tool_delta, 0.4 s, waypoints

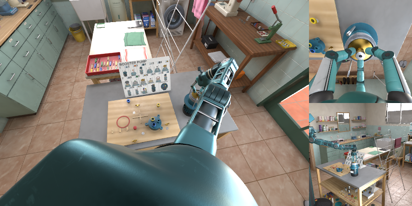R 293 615 482, 0 100 0, 94 0 -34, 29, tips 0 -23 153, 20 11 153, -20 11 153. Base. Head 34 57. Camera 866, 0 84 54, 100 0 0

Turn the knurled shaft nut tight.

R500499501500500500490t500505500i495497500m505497500 B500500500
